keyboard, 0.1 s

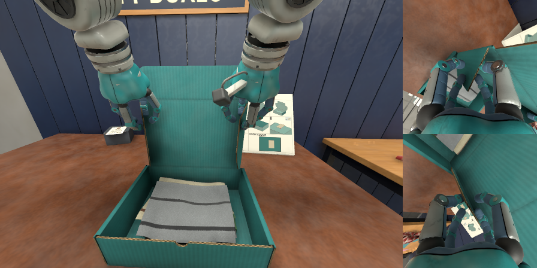R 95 81 299, 4 85 52, 4 -52 85, 28, tips 0 -21 123, 21 0 123, 0 21 123, -21 0 123. L -141 87 312, 0 86 51, 1 -51 86, 27, tips 0 21 123, 21 0 123, 0 -20 123, -20 0 123. Base. Head 0 22. Camera 330, 0 37 93, 100 0 0

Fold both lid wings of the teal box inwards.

R> a1 e1 L> d1 w1 q1 x1
